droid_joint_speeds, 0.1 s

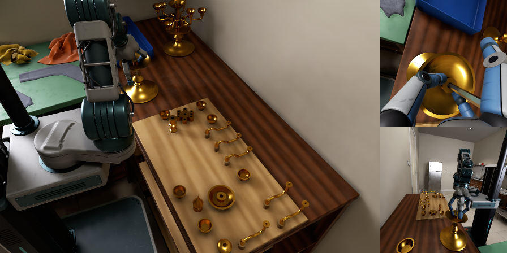R joints 26 -104 21 110 7 19 95, 350 404 170, 22 46 -86, 93 -36 4, 18, tips 0 -4 157, 98 0 156, 0 33 156, -98 0 156. Torso joints 594. Base. Camera 223 -657 853, 24 65 -72, 94 -35 -1

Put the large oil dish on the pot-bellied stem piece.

[-0.01, 0.01, 0.26, 0.06, -0.02, -0.31, 0.04, 0.98, 0.000, 0.000, 0.000, 0.000, 0.000, 0.000, 0.000, 0.000, 0.000, 0.000, 0.000, 0.000, -0.001, 0.000, 0.000, 0.00]
